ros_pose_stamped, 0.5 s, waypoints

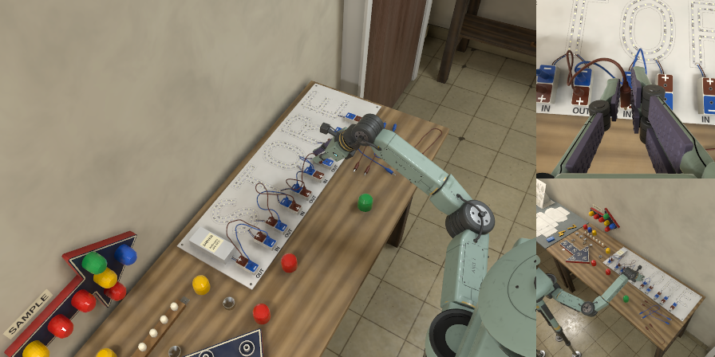R 792 -407 941, 62 1 -79, 6 -100 4, 11. Base. Camera 296 473 2102, 40 -49 -78, -83 -54 -8
pose: {position: {x: 0.7921, y: -0.4066, z: 0.9411}, orientation: {x: 0.945, y: 0.037, z: 0.325, w: 0.009}}
gripper: {position: 0.0113}
base: {forward: 0.0000, left: 0.0000, turn_left: 0.000}

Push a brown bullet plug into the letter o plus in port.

pose: {position: {x: 0.8160, y: -0.4170, z: 0.8838}, orientation: {x: 0.918, y: 0.001, z: 0.396, w: -0.002}}
gripper: {position: 0.0096}
base: {forward: 0.0001, left: 0.0002, turn_left: 0.000}
